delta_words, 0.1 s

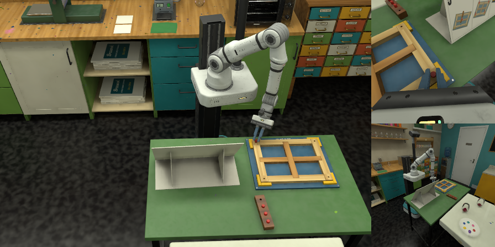R 371 1412 1325, -31 76 -58, -88 0 47, 14. Base. Camera 1470, -1 70 72, 100 1 0

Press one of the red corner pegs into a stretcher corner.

R down 7 tipaway 0 close 14 B500500500
